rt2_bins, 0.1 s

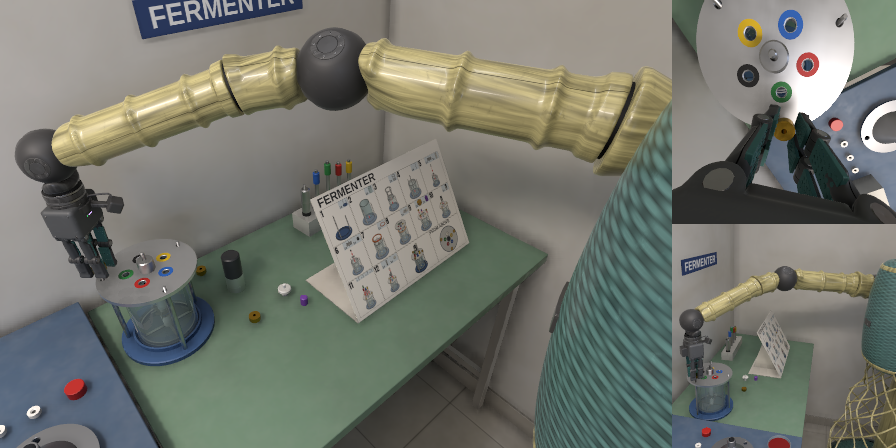R 958 134 224, 0 0 -100, -50 87 0, 22. Base. Camera 208 408 784, 46 -66 -59, -83 -56 -2

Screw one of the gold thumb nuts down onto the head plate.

0 129 129 126 128 128 128 255 128 128 128
